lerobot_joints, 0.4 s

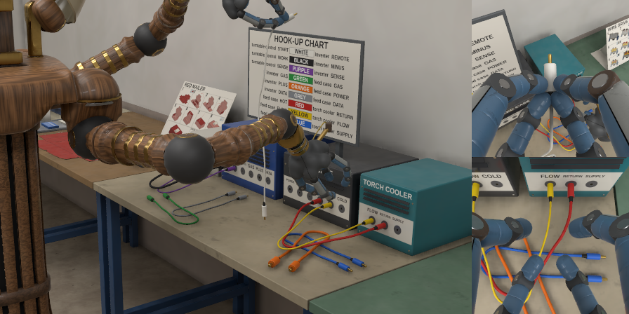R joints 94 95 -88 121 -108 53 -10, 670 -537 205, 67 0 -74, -52 -71 -48, 47, tips 0 -42 179, 42 0 179, 0 24 179, -25 0 179. L joints -12 114 -60 80 -126 95 11, 626 -349 664, 75 -43 -50, -5 -79 61, 8, tips 0 19 180, 17 0 180, 4 -8 173, -8 5 173. Torso joints 203. Base. Camera -699 -1925 821, 58 77 -26, 80 -60 1
{"right_j1.pos": 93.9, "right_j2.pos": 94.8, "right_j3.pos": -87.9, "right_j4.pos": 121.4, "right_j5.pos": -107.7, "right_j6.pos": 52.6, "right_j7.pos": -9.9, "right_grip.pos": 24, "right_thumb_x.pos": 0.0, "right_thumb_y.pos": -42.1, "right_thumb_z.pos": 178.9, "right_index_x.pos": 41.9, "right_index_y.pos": 0.1, "right_index_z.pos": 178.7, "right_middle_x.pos": 0.0, "right_middle_y.pos": 24.3, "right_middle_z.pos": 178.5, "right_ring_x.pos": -25.2, "right_ring_y.pos": -0.2, "right_ring_z.pos": 178.6, "left_j1.pos": -12.5, "left_j2.pos": 113.6, "left_j3.pos": -59.7, "left_j4.pos": 80.5, "left_j5.pos": -125.8, "left_j6.pos": 94.5, "left_j7.pos": 10.9, "left_grip.pos": 4, "left_thumb_x.pos": 0.0, "left_thumb_y.pos": 18.8, "left_thumb_z.pos": 179.5, "left_index_x.pos": 17.4, "left_index_y.pos": -0.3, "left_index_z.pos": 179.7, "left_middle_x.pos": 3.5, "left_middle_y.pos": -8.4, "left_middle_z.pos": 172.6, "left_ring_x.pos": -8.2, "left_ring_y.pos": 5.2, "left_ring_z.pos": 173.3, "t1.pos": 202.8, "forward.pos": 0.0, "left.pos": 0.0, "turn_left.pos": 0.0}

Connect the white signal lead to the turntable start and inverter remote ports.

{"right_j1.pos": 93.9, "right_j2.pos": 94.8, "right_j3.pos": -87.9, "right_j4.pos": 121.4, "right_j5.pos": -107.7, "right_j6.pos": 52.6, "right_j7.pos": -9.9, "right_grip.pos": 24, "right_thumb_x.pos": 0.0, "right_thumb_y.pos": -42.2, "right_thumb_z.pos": 178.8, "right_index_x.pos": 42.1, "right_index_y.pos": 0.0, "right_index_z.pos": 178.8, "right_middle_x.pos": 0.2, "right_middle_y.pos": 24.4, "right_middle_z.pos": 178.5, "right_ring_x.pos": -25.3, "right_ring_y.pos": -0.4, "right_ring_z.pos": 177.9, "left_j1.pos": -12.5, "left_j2.pos": 113.6, "left_j3.pos": -59.7, "left_j4.pos": 80.5, "left_j5.pos": -125.8, "left_j6.pos": 94.5, "left_j7.pos": 10.9, "left_grip.pos": 0, "left_thumb_x.pos": 0.0, "left_thumb_y.pos": 15.8, "left_thumb_z.pos": 177.7, "left_index_x.pos": 12.7, "left_index_y.pos": -0.2, "left_index_z.pos": 177.7, "left_middle_x.pos": -1.1, "left_middle_y.pos": 0.4, "left_middle_z.pos": 166.7, "left_ring_x.pos": 2.5, "left_ring_y.pos": 0.8, "left_ring_z.pos": 166.0, "t1.pos": 202.8, "forward.pos": 0.0, "left.pos": 0.0, "turn_left.pos": 0.0}
